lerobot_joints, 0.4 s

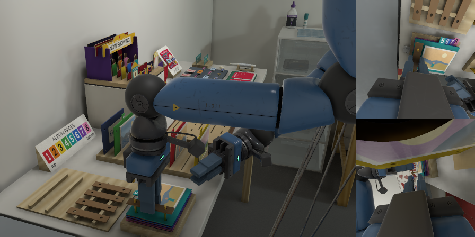R joints -44 -5 54 130 -43 -58, 295 158 65, 23 96 -14, 5 -15 -99, 13. L joints 20 -16 106 0 -89 -5, 316 302 72, 0 0 -100, 26 -97 0, 17. Torso joints 830. Base. Camera -43 731 509, 51 -75 -42, -82 -57 0
{"right_j1.pos": -44.4, "right_j2.pos": -4.5, "right_j3.pos": 54.3, "right_j4.pos": 129.9, "right_j5.pos": -43.0, "right_j6.pos": -58.4, "right_grip.pos": 14, "left_j1.pos": 20.0, "left_j2.pos": -16.5, "left_j3.pos": 105.9, "left_j4.pos": 0.0, "left_j5.pos": -89.2, "left_j6.pos": -4.9, "left_grip.pos": 18, "t1.pos": 830.1, "forward.pos": 0.0, "left.pos": 0.0, "turn_left.pos": 0.0}

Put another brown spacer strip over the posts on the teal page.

{"right_j1.pos": -44.4, "right_j2.pos": -4.5, "right_j3.pos": 54.3, "right_j4.pos": 129.8, "right_j5.pos": -43.0, "right_j6.pos": -58.4, "right_grip.pos": 14, "left_j1.pos": 20.0, "left_j2.pos": -16.4, "left_j3.pos": 105.0, "left_j4.pos": 0.0, "left_j5.pos": -88.4, "left_j6.pos": -4.9, "left_grip.pos": 0, "t1.pos": 830.1, "forward.pos": -0.1, "left.pos": 0.0, "turn_left.pos": 0.0}
